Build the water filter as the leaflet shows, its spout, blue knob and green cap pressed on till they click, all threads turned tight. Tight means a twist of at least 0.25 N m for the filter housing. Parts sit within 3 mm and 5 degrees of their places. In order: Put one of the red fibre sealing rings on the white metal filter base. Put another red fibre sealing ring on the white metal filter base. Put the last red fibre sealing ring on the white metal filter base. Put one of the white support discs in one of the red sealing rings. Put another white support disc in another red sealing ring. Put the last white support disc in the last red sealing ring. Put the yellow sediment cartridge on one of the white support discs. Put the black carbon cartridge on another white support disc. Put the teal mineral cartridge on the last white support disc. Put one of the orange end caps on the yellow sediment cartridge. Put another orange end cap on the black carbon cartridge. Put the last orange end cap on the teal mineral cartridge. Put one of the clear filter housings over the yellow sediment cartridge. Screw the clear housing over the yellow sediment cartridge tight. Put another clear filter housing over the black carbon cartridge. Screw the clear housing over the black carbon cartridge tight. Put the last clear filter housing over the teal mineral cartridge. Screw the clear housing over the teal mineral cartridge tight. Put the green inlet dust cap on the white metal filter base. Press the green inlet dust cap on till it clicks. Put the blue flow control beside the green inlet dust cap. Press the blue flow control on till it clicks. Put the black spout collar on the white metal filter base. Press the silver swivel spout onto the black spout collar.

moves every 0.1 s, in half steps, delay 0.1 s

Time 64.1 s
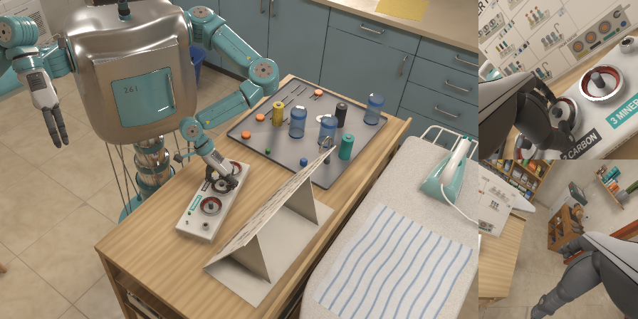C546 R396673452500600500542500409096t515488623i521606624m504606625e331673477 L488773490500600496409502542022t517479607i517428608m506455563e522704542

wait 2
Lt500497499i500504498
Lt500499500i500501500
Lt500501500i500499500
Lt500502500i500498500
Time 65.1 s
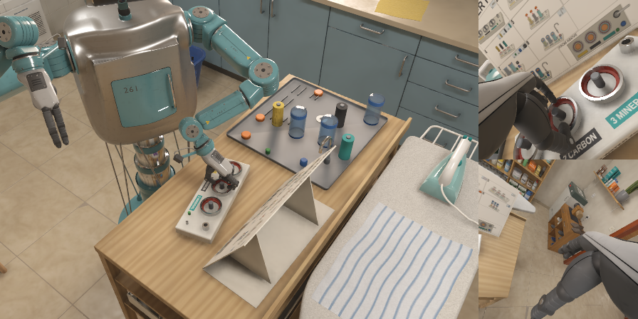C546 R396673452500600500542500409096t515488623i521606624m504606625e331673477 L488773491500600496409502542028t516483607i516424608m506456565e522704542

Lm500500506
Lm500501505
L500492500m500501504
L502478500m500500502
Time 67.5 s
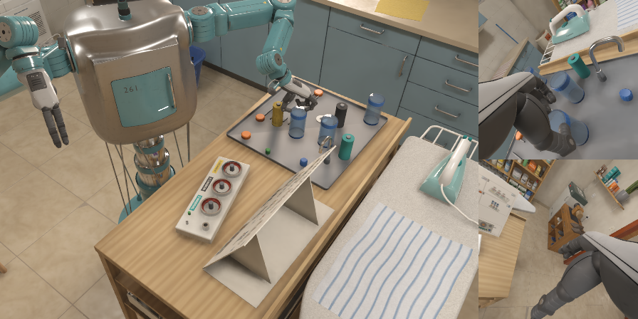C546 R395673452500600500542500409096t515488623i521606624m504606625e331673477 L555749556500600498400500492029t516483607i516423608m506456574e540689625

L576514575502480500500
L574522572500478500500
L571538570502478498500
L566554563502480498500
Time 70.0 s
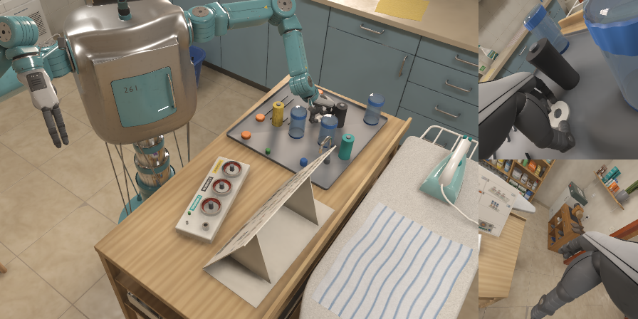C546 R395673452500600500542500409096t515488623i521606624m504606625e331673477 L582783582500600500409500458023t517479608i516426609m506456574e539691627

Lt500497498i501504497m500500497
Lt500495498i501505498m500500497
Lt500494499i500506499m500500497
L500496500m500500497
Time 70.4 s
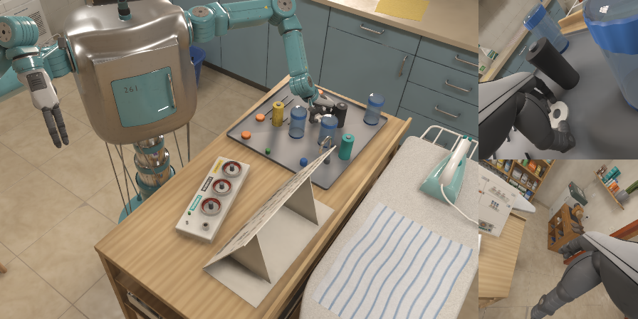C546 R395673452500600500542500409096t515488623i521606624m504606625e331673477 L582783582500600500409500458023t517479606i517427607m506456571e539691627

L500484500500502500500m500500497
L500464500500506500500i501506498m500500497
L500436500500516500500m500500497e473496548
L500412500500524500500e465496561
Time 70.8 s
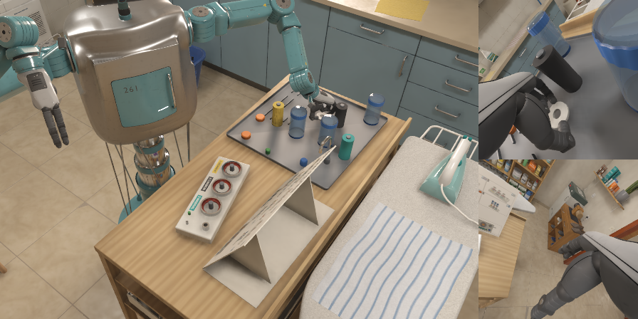C546 R396673452500600500542500409096t515488623i521606624m504606625e331673477 L582778582500600500408500461023t517479607i516427608m506456567e538691629

L495400495500530500500m500500497e460498562
L486398485500532500500e462498550
L466414463500532500500
L448434442500532500500t500493498m500499498
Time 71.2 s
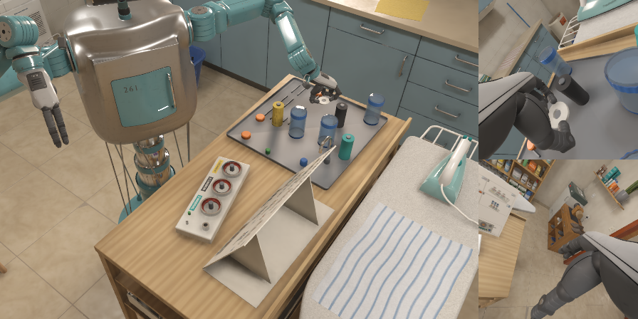C546 R395673452500600500542500409096t515488623i521606624m504606625e331673477 L580757580500600500402500482023t517479607i517427608m506456564e531690641

L434458427500532500500
L427478420500532500500
L424494417500532500500
L424502417500532502500
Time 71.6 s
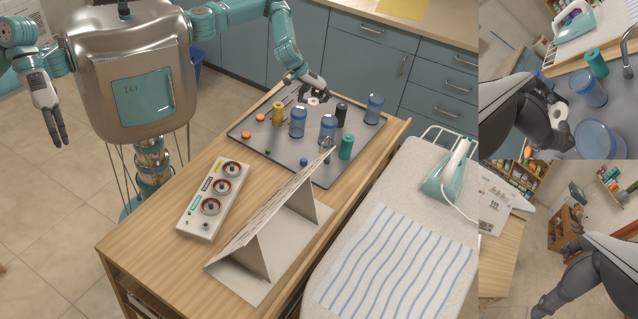C546 R395673452500600500542500409096t515488623i521606624m504606625e331673477 L566750565501600500400501505023t516479607i517427608m506455562e532689640

L424504417500532502500
L424506417500532500500
L424508417500530500500
L424508417500532502500
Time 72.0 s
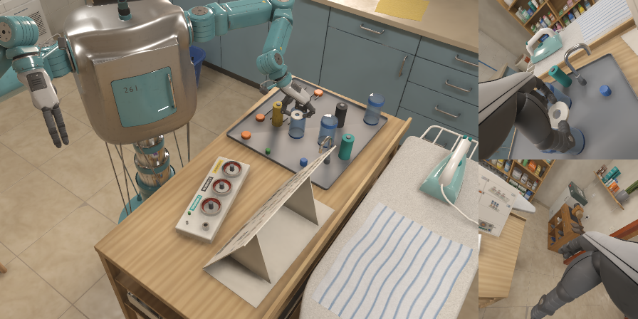C546 R396673452500600500542500409096t515488623i521606624m504606625e331673477 L550751547501600500404501528023t516479607i517427608m506455562e539689628

L425506419500532502500
L425506419500532500500e523496407
L424506417500532500500e518496402
L424506415498532500500e510502400
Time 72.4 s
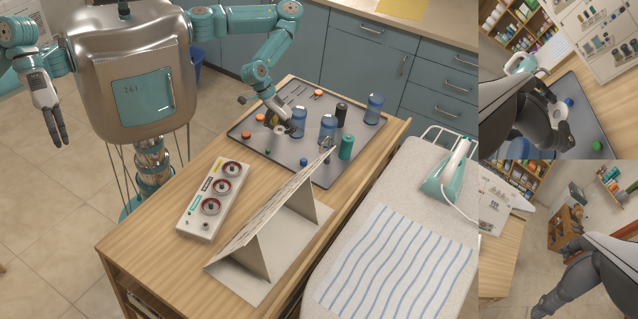C546 R396673452500600500542500409096t515488623i521606624m504606625e331673477 L534752530501600500413500550023t516479607i517427608m506455562e545690609

L423508419500532502500e502504401
L425506419500532502500e495504404
L425506419500532500500e489500403
L424508417498532500500
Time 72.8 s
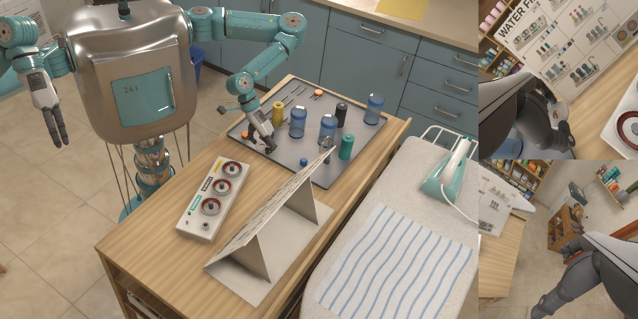C546 R396673452500600500542500409096t515488623i521606624m504606625e331673477 L518753513500600500427500568023t516479607i517427608m506455562e546690588

L424506417498532500500
L424506417500532502500
L423506419500532502500e466502417
L426506417498532500500e462500420
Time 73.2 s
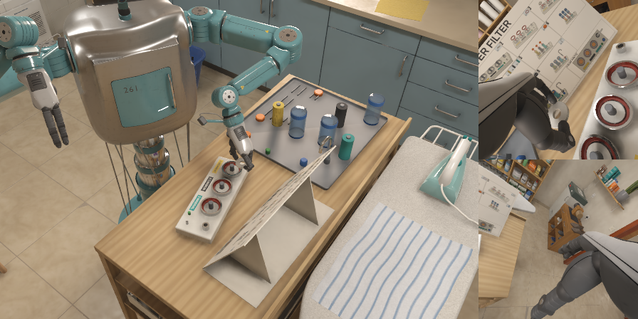C546 R396673452500600500542500409096t515488623i521606624m504606625e331673477 L502755495500600500445500583023t516479607i517427608m506455562e541691568

L426506417498532500500e457502423
L425510419500532500500e454508429
L430524424500532502500e453516437
L440540436498530502500e456524449
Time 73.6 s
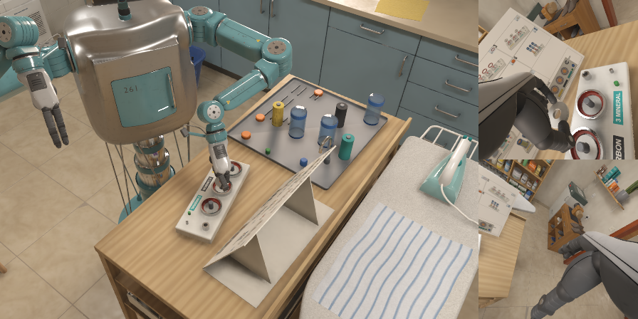C546 R396673452500600500542500409096t515488623i521606624m504606625e331673477 L486757478501600501466500594023t516479607i517427608m506455562e532692551

L464556463498524500500
L488556486498518500500
L502540500
hold
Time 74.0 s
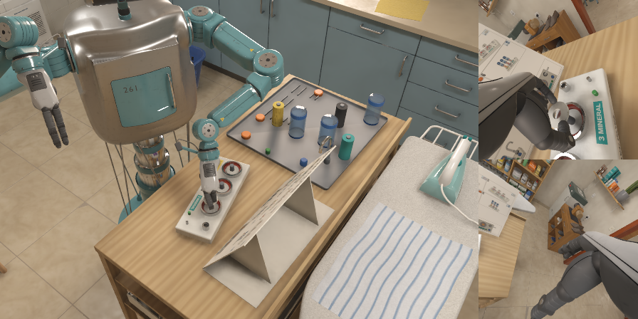C546 R395673452500600500542500409096t515488623i521606624m504606625e331673477 L479767471501600500481500598023t516479607i517427608m506455562e525697544

hold
hold
L500500500
L498502500500502500500
L496502499
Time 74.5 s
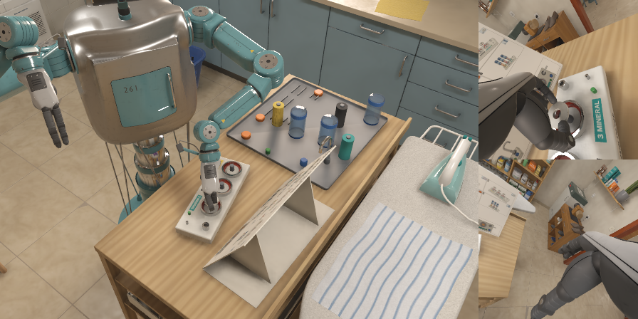C546 R396673452500600500542500409096t515488623i521606624m504606625e331673477 L479768471500600500482500598023t516479607i517427608m506455562e526699545

L496504501
L498504502
L500508500
L500512500
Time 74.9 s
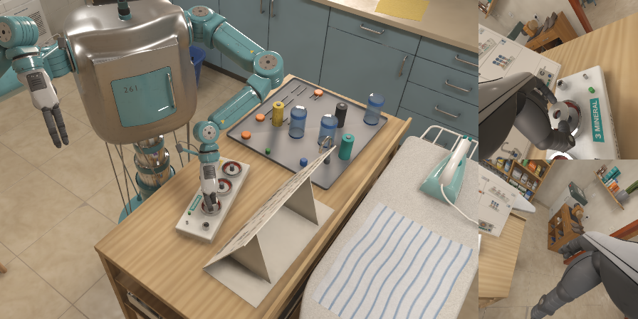C546 R395673452500600500542500409096t515488623i521606624m504606625e331673477 L479769471500600500482500598023t516479607i517427608m506455562e525699544

L500516500
L500516500
L500514500
L500512500
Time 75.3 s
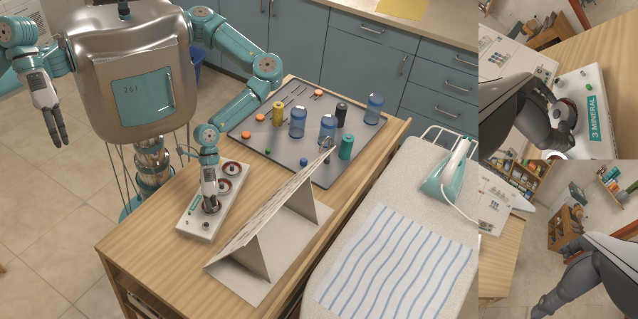C546 R395673452500600500542500409096t515488623i521606624m504606625e331673477 L479772471500600500482500598023t516479607i517427608m506455562e525701544

L500508500
hold
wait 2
Lt500497499i500503499
Lt500499500i500501500
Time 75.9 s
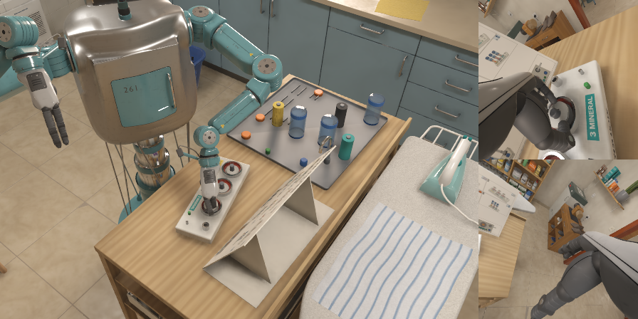C546 R396673452500600500542500409096t515488623i521606624m504606625e331673477 L479774471500600500482500598023t516479607i517427608m506455562e525702544

Lt500501500i500499500
Lt500502500i500498500
Lt500504500i500496500m500500501
Lm500501506
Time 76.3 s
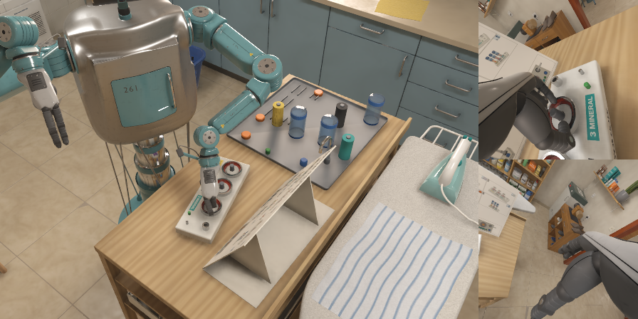C546 R396673452500600500542500409096t515488623i521606624m504606625e331673477 L479774471500600500482500598025t516480607i516426608m506455562e525702544

Lm500500507
Lm500500506
L500494500m500500506
L500486500m500501505
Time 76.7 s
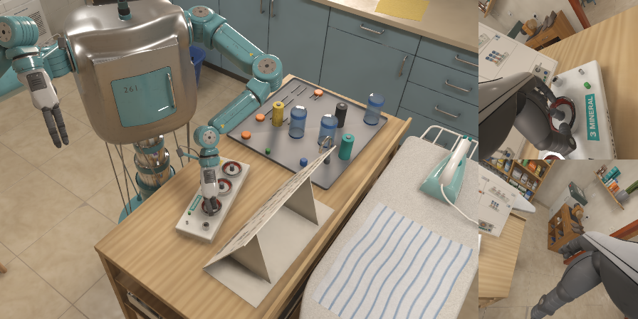C546 R396673452500600500542500409096t515488623i521606624m504606625e331673477 L479774471500600500482500598029t517483607i516423608m506456569e525702544

L500476500
L500470500e504476499
L500476500
L500488500
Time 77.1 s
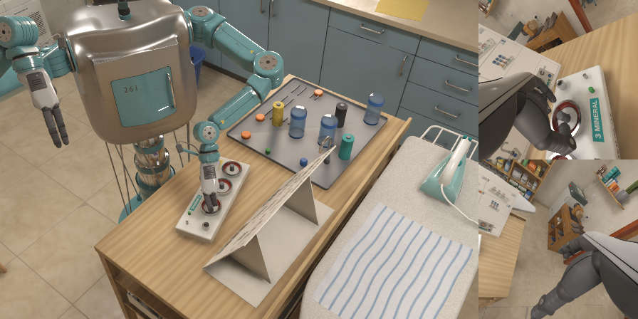C546 R396673452500600500542500409096t515488623i521606624m504606625e331673477 L479768471500600499482501598028t517483607i516423608m506457574e525699544

hold
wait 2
Lt500501501i500499502m500500501
Lt501505508i500493510m499499512
Lt501514515i502482516m498487534
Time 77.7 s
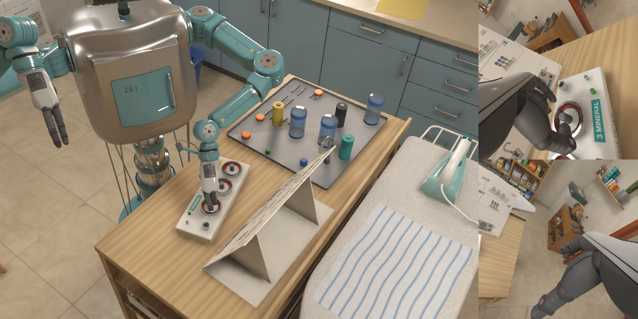C546 R395673452500600500542500409096t515488623i521606624m504606625e331673477 L479768471500600500482500598029t516483608i516422609m506457575e526698544

Lt499523515i505478513m499456547
Lt500523508i505483506m501442537
Lt499514502i506492502m502452517
Lt499507499i504495500m502474502
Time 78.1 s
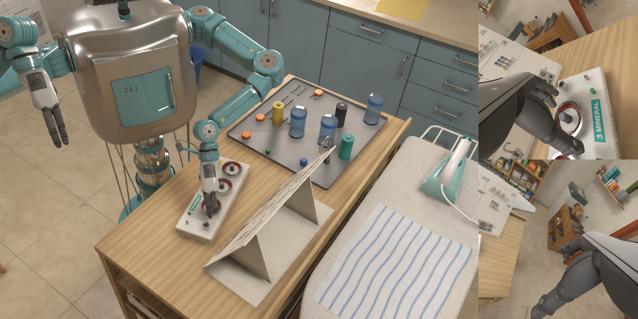C546 R396673452500600500542500409096t515488623i521606624m504606625e331673477 L479768471500600500482500598089t517508624i521397625m505410625e526698544

hold
hold
Li500499500
L500494500t499491501i500507501m500505500
L503480505500502500500t500485501i500513501m500511500
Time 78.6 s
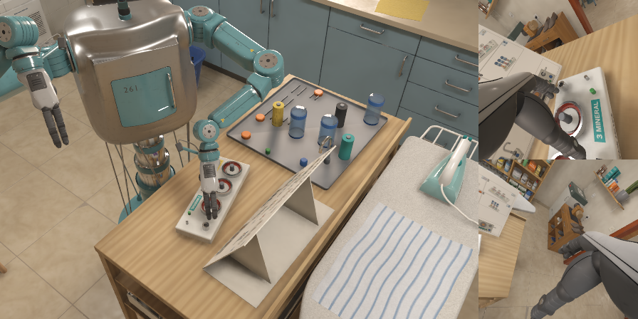C546 R396673452500600500542500409096t515488623i521606624m504606625e331673477 L479768471500600500482500598096t516512623i524394624m507394625e525698544

L513470521500506500500t500485501i500512500m500512500
L531472552500516500500t500487500m500512500
L547480580500526500500t500494500i500507499m500512500
L554486595502530500500t500493500i500511500m500512500e565474601
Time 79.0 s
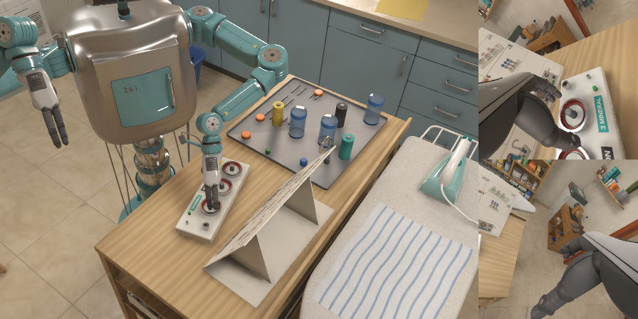C546 R395673452500600500542500409096t515488623i521606624m504606625e331673477 L482763476501600499488501599073t516496624i524408625m507407625e530695550

L554488597502530500500t500495500i500506500m500505500e557474610
L554488597502530500500i500505500m500504500e548474616
L555488599502532500500t500496500i500501500
L555488599502532500500t499500500m500501500
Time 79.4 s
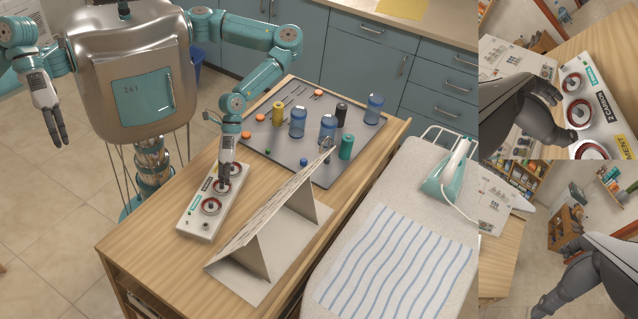C546 R395673452500600500542500409096t515488623i521606624m504606625e331673477 L493760496501600499510500600057t515489624i524417625m507417625e543690572

L555488597502532500500t500499500i500502500m500501500
L555488597502530500500i500501500
L555488597502530500500
L555488597502532500500
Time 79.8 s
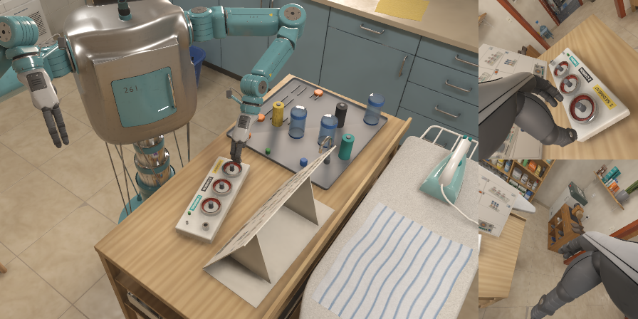C546 R396673452500600500542500409096t515488623i521606624m504606625e331673477 L505757517500600500532500595054t515488624i524419625m507419625e546687600

L557488598502532500500
L557490598502532500500
L555488597502532500500
L555488597502532500500e455522581
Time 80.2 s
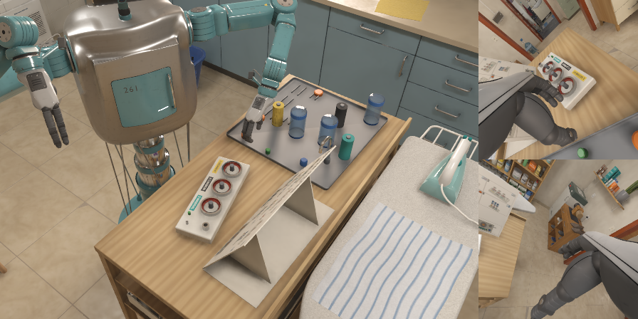C546 R396673452500600500542500409096t515488623i521606624m504606625e331673477 L516755537500600500552500585054t515487624i524419625m507419625e540691626

L557488598502532500500e455528569
L557488600502532500500
L555488599502532500500
L555488599502530500500
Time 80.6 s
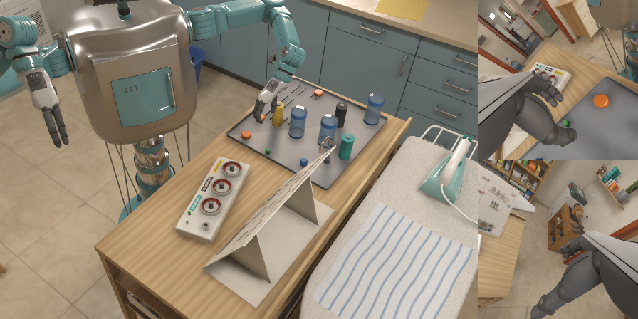C546 R396673452500600500542500409096t515488623i521606624m504606625e331673477 L527752558500600499570500571054t515487624i524419625m507419625e530696641

L553494591504528501500
L540506568504522499500
L527514543502516498500
L513510521
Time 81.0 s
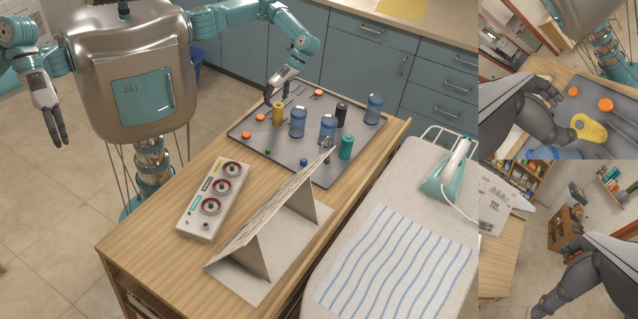C546 R396673452500600500542500409096t515488623i521606624m504606625e331673477 L537751576500600499583500556054t515487624i524419625m507419625e525697647

L505504507502502500500
hold
hold
L500516498
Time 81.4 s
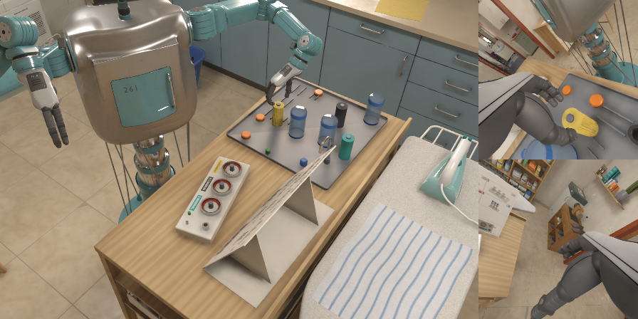C546 R395673452500600500542500409096t515488623i521606624m504606625e331673477 L539752578500600500585500553054t515487624i524419625m507419625e525697647

L500532498e505504493
L502540500e505506493
L502538500e503504496
L500530500e503502496
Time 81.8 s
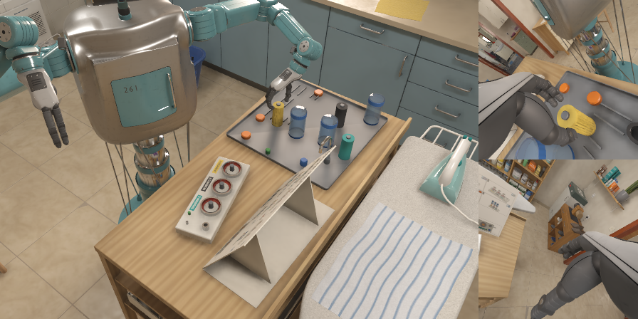C546 R396673452500600500542500409096t515488623i521606624m504606625e331673477 L539758578500600500585500553054t515487624i524419625m507419625e525697647

L500520500e503502496
L500512500
hold
L500500500
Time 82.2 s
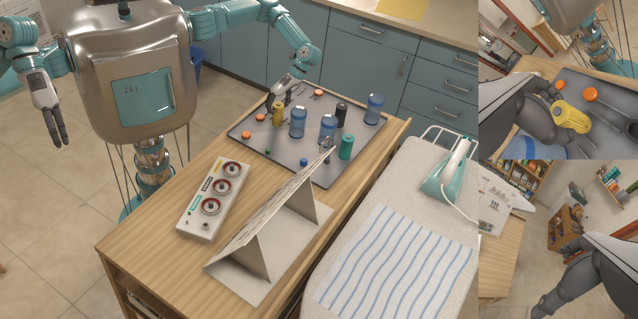C546 R395673452500600500542500409096t515488623i521606624m504606625e331673477 L539763578500600500584500554054t515487624i524419625m507419625e526698646

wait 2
Lt500495500i500506500m500506500
Lt500489500i500511500m500511500
Lt500488500i500512500m500512500
Lt500490500i500505500m500505500
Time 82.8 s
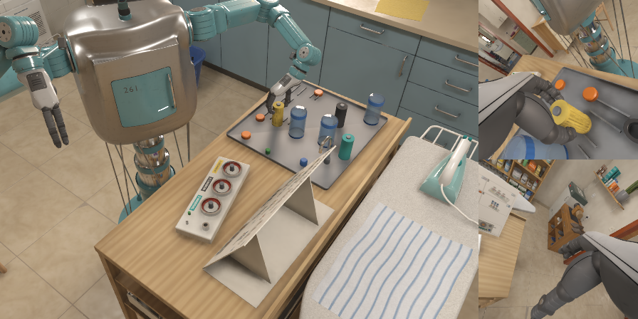C546 R396673452500600500542500409096t515488623i521606624m504606625e331673477 L539763578500600500584500554044t515483624i524424625m507424625e526698646

Lt500501500i499500500m500501500
Lt501492498i499503499m500504498
Lt501484496i499509498m499509497
Lt502478494i499511497m499511496
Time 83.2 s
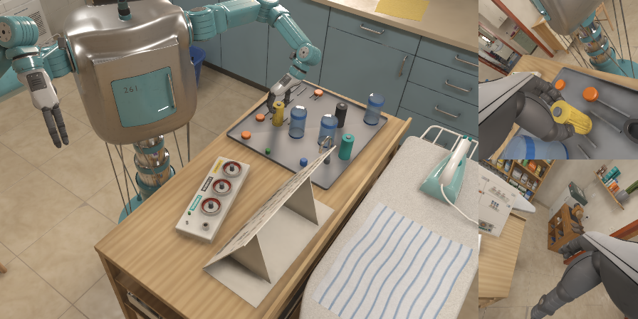C546 R396673452500600500542500409096t515488623i521606624m504606625e331673477 L539762578500600500584500554037t515480625i523428625m507428626e526698646

L498494498
L495482493t501478495i499512498m500512497
L486474477500502500500
L470476454
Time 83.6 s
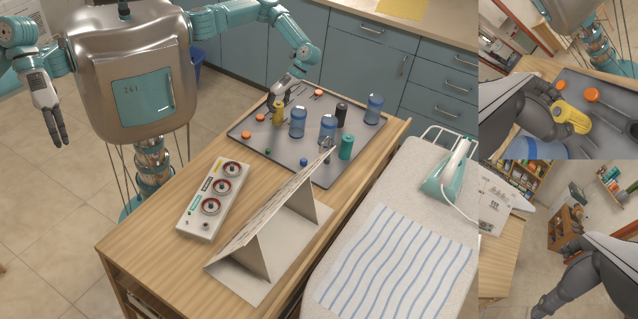C546 R396673452500600500542500409096t515488623i521606624m504606625e331673477 L539761578500600500585500553034t515478624i524429625m506429625e526698646

L456478431500502500500
L448480417500502500500
L445482413500504500500
L445482413500504502500
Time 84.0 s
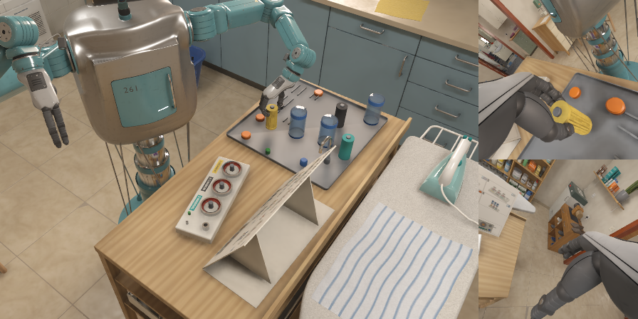C546 R396673452500600500542500409096t515488623i521606624m504606625e331673477 L531756565501600500585499552034t515479624i524429626m506429626e531695640

L445482413
L445482413500502500500
L443482412498504500500
L443482412
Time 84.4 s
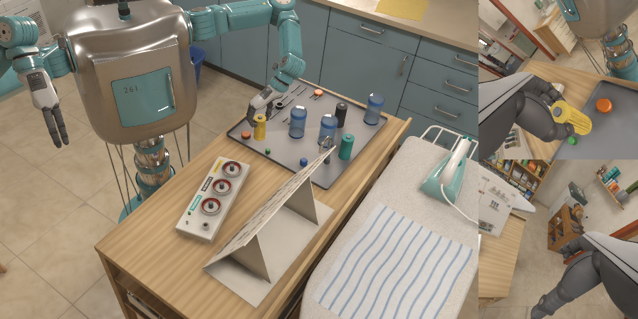C546 R396673452500600500542500409096t515488623i521606624m504606625e331673477 L519753546500600501586499550034t515479624i524429626m506429626e540690624

L445482413498502502500e524468401
L445482413500502502500e518464400
L447482413500502500500e509466396
L446482415498504500500e499474394
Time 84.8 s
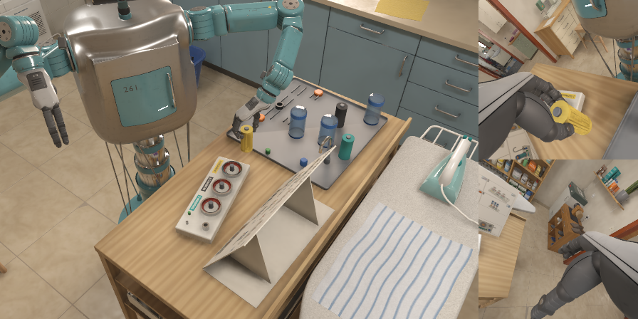C546 R396673452500600500542500409096t515488623i521606624m504606625e331673477 L507749528500600501588500548034t515479624i524429626m506429626e546684603

L453488424
L463504445t503478494
L477510467
L492506486
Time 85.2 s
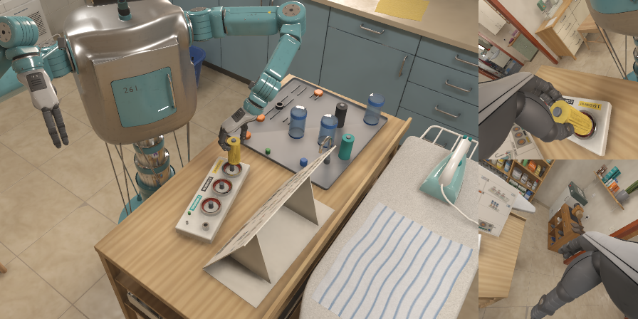C546 R395673452500600500542500409096t515488623i521606624m504606625e331673477 L497747512500600501588500547034t515479624i524429626m506429626e545680584

hold
hold
hold
L500502500
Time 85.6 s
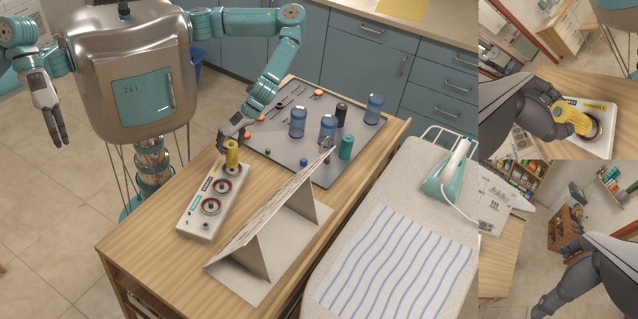C546 R396673452500600500542500409096t515488623i521606624m504606625e331673477 L496748511500600500588500547034t516478624i524429626m506429626e545680582

L502506498502502502500
L502510498
L500514498
L500520500
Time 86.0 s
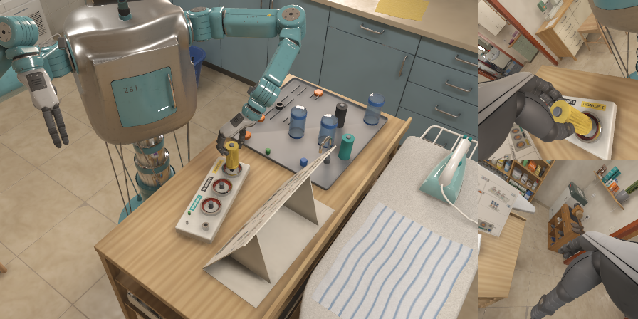C546 R396673452500600500542500409096t515488623i521606624m504606625e331673477 L496749510499600501589501546034t516478624i524429626m506429626e545681582

L500522502
L500520500
L500516500
L500512500
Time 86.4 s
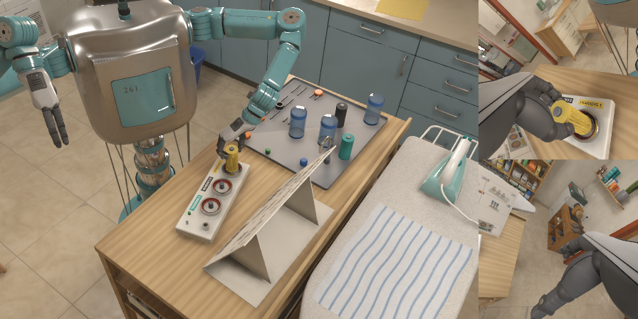C546 R396673452500600500542500409096t515488623i521606624m504606625e331673477 L496754510499600501589501546034t516478624i524429626m506429626e545682581

hold
L500502500
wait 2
Lt501489498i499506499m500506498
L500498500t499500500i500501500m500501500
Lt500501500i500499500m500499500
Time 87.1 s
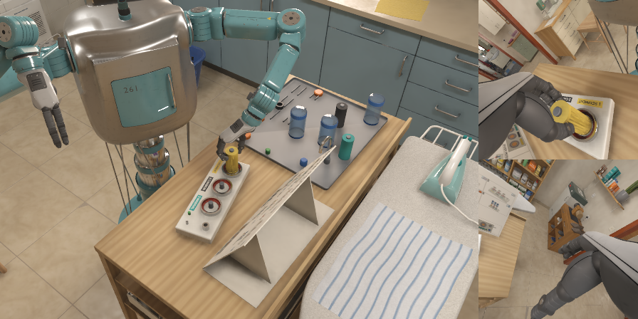C546 R396673452500600500542500409096t515488623i521606624m504606625e331673477 L496755510499600501589501546034t516479624i524429626m506429626e545683581

L500496500t500501500i500498500m500498500
L500484500t500501500i500497500m500497500
L502468502500498500500t500502500i500497500m500497500e501484508
L513446508500492500500t500507500i500492500m500492500e502474525
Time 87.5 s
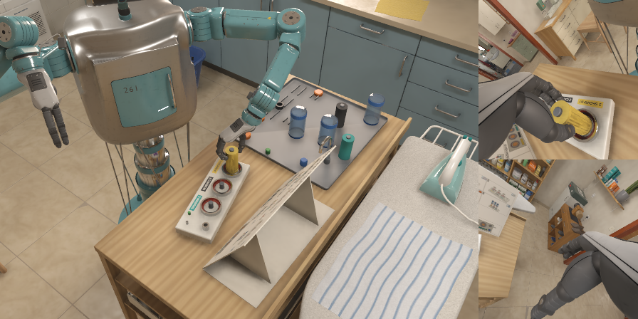C546 R396673452500600500542500409096t515488623i521606624m504606625e331673477 L496753510499600501589501546039t515481625i524427626m506427626e545683581

L529436519500486500500
L556452537500480500500
L578480553500476500500
L591496557500472498500
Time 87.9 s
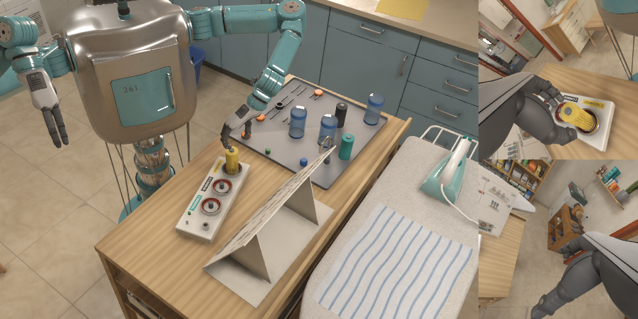C546 R395673452500600500542500409096t515488623i521606624m504606625e331673477 L502742515499600500584501554053t515487625i524419626m506419626e546679591

L591502559500472498500
L591504559502472500500
L591504559502472500500
L591504559502472498500
